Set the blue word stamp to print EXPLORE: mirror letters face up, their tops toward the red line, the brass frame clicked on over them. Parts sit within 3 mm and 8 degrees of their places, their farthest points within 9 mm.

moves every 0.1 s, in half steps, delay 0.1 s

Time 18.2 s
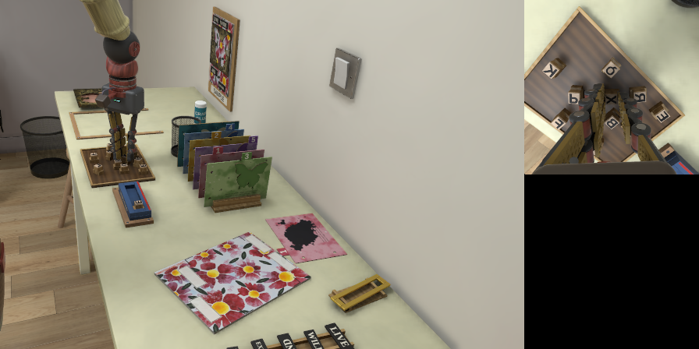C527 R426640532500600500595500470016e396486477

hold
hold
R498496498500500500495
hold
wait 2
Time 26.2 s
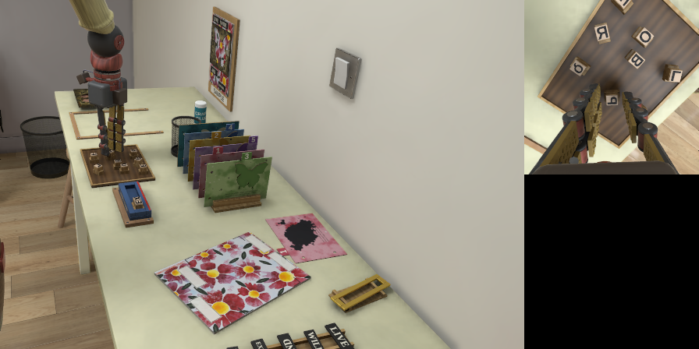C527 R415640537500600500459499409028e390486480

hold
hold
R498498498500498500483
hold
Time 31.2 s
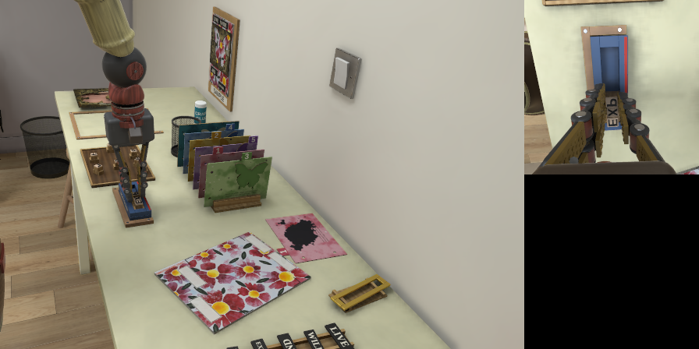C527 R444637480505600502590495543015e406473448

hold
hold
hold
R500496498500500500513
hold
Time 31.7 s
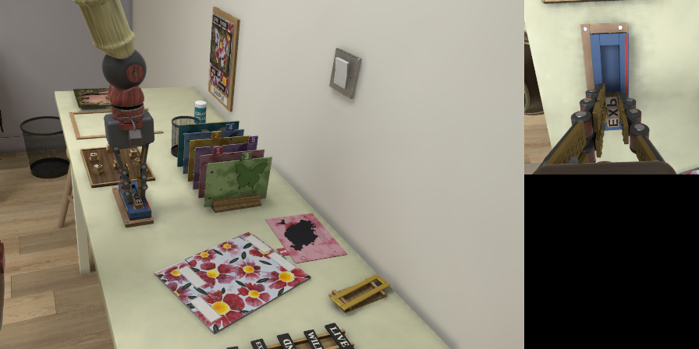C527 R444637480505600502590495543015e406474448

hold
hold
hold
hold
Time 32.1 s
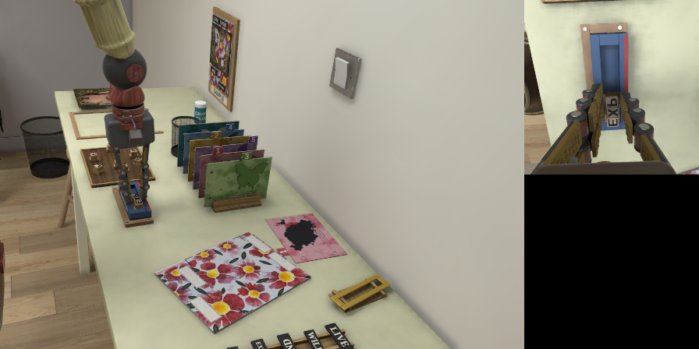C527 R444637480505600502590495543029e406474448

hold
R498498498
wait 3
R500484498498500504500
R496468500498504508500
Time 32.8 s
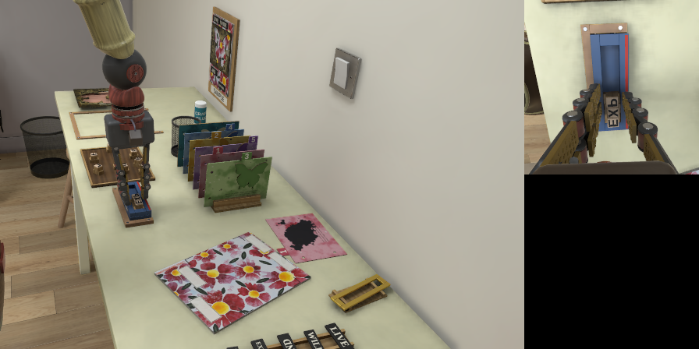C527 R444637480504600501590496543028e406473448

R482452518498518508500
R462446540500534504500
R440452568500552502500
R425466587500568500500
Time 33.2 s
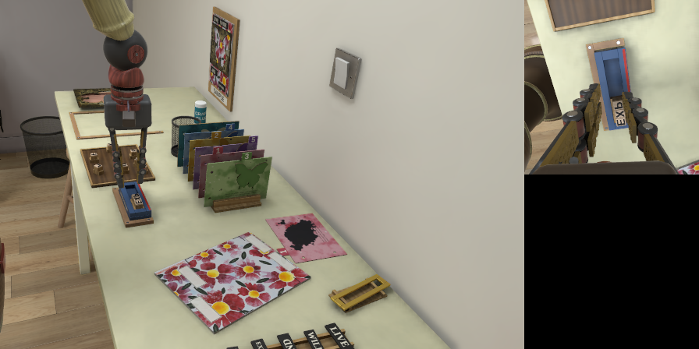C527 R438627488501600500598499522028e399468448

R419484595500578502500
R419496595502578502500
R427506587502570502500
R435514574502560502500
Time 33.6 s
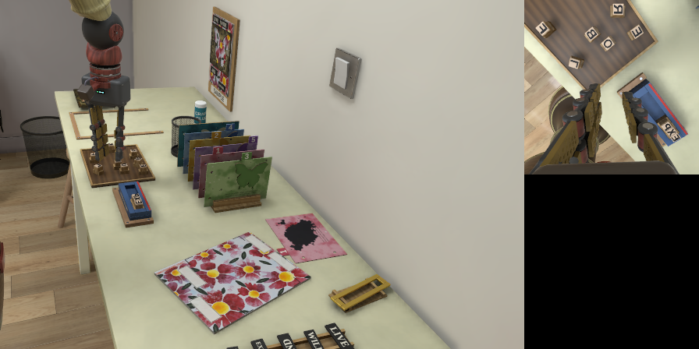C527 R421626507501600499595499469028e390469458

R450526556502544502500
R466536536502530502500
R482534516502516502500
R494522504504508502500
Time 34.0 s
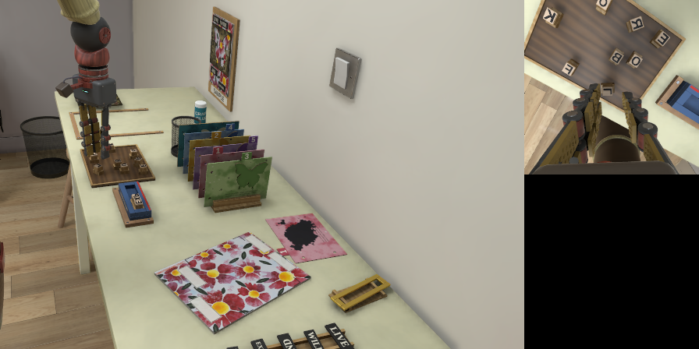C527 R414633516501600499585499448028e388474466

R500508498
R500500498502500500500
hold
hold
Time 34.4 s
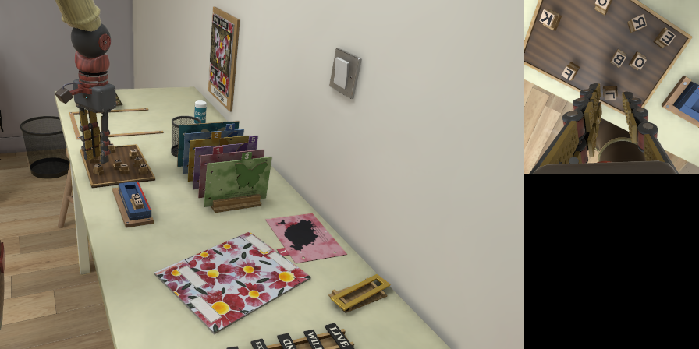C527 R414634516500600500585500447028e389475466

R496510496
R494520494500498500500
R494528494
R496524496
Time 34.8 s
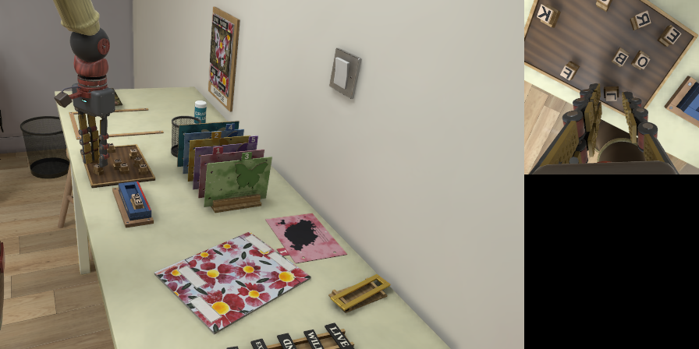C527 R413638515500600500585500447028e389477468

R498514496
hold
hold
hold
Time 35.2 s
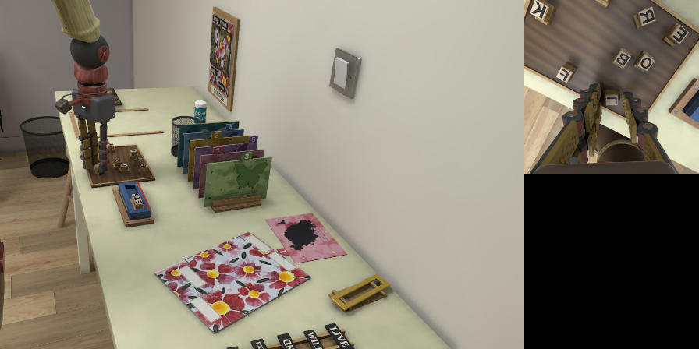C527 R413640515500600500585500447028e390479469

R498498498500500500483
hold
hold
R500496498
hold
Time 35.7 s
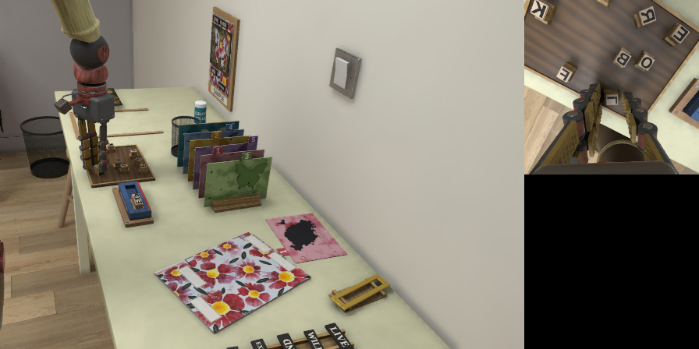C527 R413641515500600500585500447023e390479470

hold
hold
hold
R498496498500500500495
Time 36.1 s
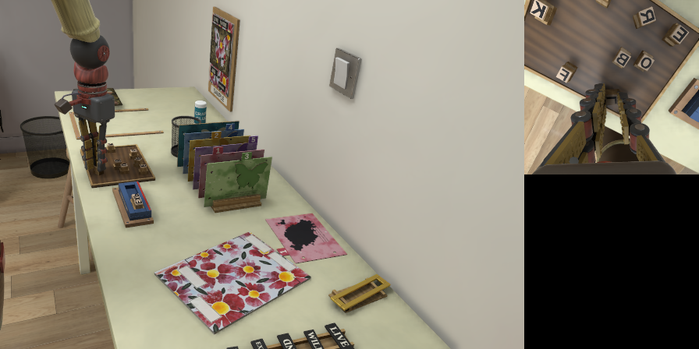C527 R413640515500600500585500447015e390479470

hold
hold
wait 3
R500484496502500500500
R500468496502502500500
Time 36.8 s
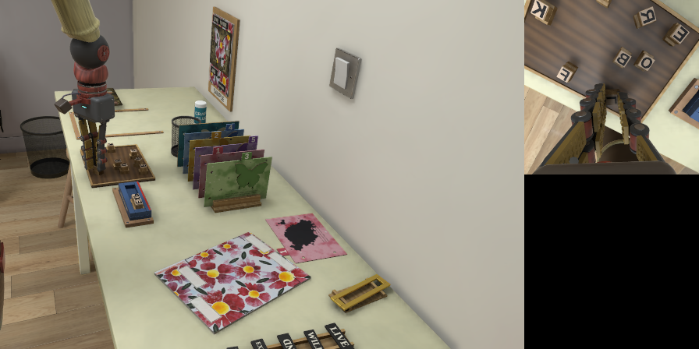C527 R413640515500600500585500447015e390478469

R506450492502516500500
R512442484500534500500
R528444468500562500500
R542454450500586502500
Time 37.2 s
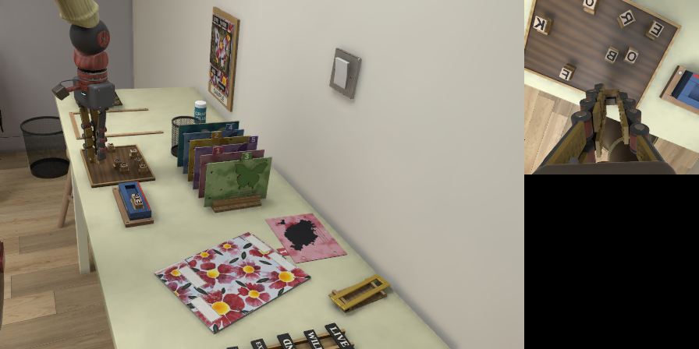C527 R416629512500600501570500429015e388471462

R552466444500602502500
R554474442498608500500
R550482444498610500500
R548486446498610500500
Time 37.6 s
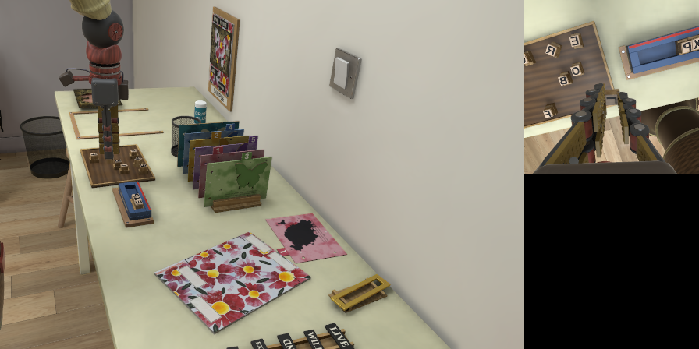C527 R427624501500600501502501400015e392467453

R550490444500610500500
R552494444500608498500
R550500444498598498500
R544506448498586500500
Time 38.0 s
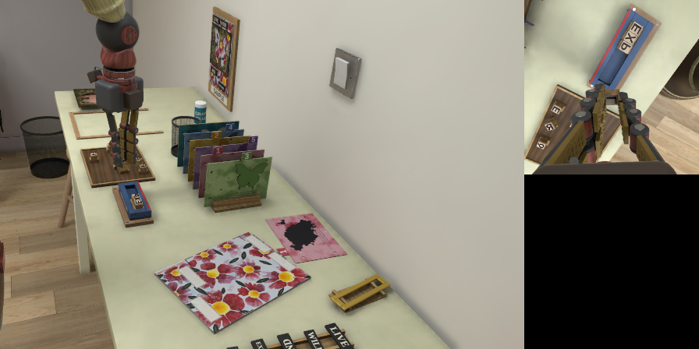C527 R437623490500600500433500426015e397466447

R536518458500568500500
R526526470500550498500
R512526484498528498500
R504518494500512498500
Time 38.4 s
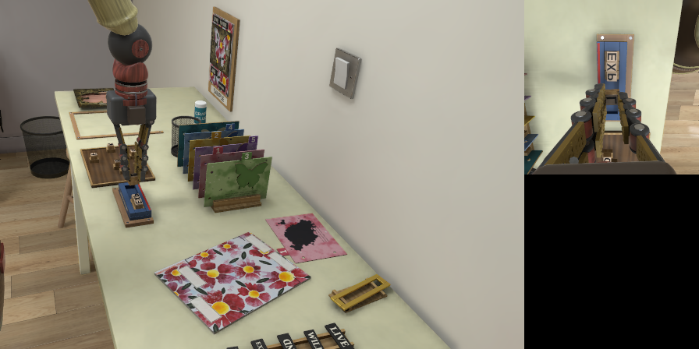C527 R443628484500600500410500456015e402469447

R498508498
hold
R498498496500500500500
hold
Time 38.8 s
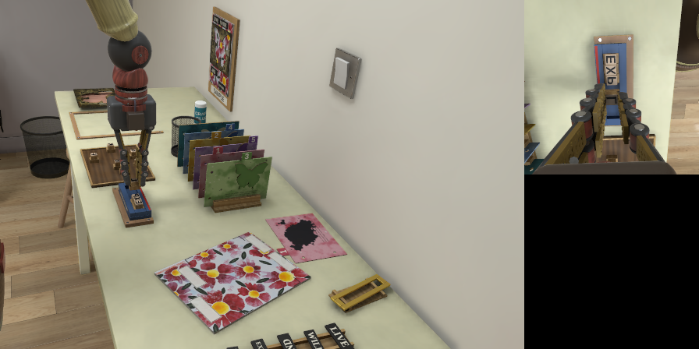C527 R443630484501600500409501458015e403470447

hold
R500502500498500506500
R500510500496500510500
R500516500496500510500
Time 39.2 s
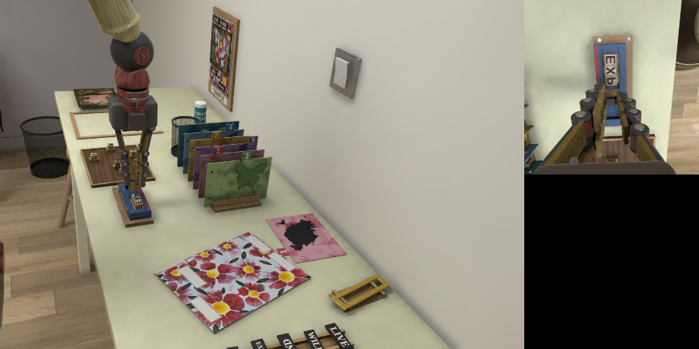C527 R443631484497600498409496458015e405472449

R500518498
R498518496
R498516496
R498514496
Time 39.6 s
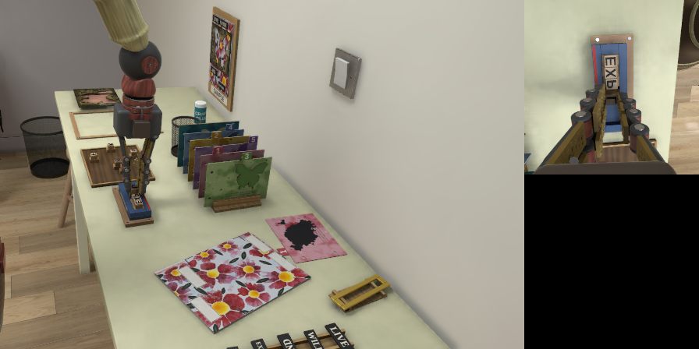C527 R443635484495600497410494458015e408475451

R500510496
R500504496
R502500496
hold
